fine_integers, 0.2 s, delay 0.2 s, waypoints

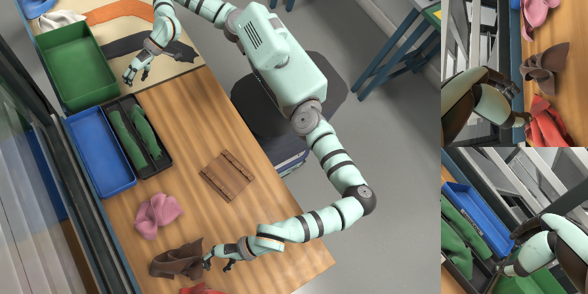R 588 -176 962, 33 7 -94, 92 21 34, 42, tips 13 12 105, 18 67 105, 4 66 106. L 636 477 915, 42 36 -83, -74 67 -8, 36, tips 13 -16 104, 18 -64 105, 3 -65 105. Base. Camera 741 506 1938, -27 -31 -91, -87 49 8
58830,-17579,96218,18086,22655,3956,4153,1264,1225,10459,1763,6653,10540,361,6623,10569,63573,47656,91478,-10757,23355,2149,3567,1273,-1590,10446,1763,-6368,10523,312,-6466,10491,0,0,0

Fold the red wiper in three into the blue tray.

58860,-17650,96189,18162,22768,3867,4140,1264,1282,10459,1757,6619,10541,366,6549,10564,63525,48172,91040,-9031,23371,1580,3272,1273,-1690,10446,1763,-6268,10523,312,-6266,10491,15,-67,-2
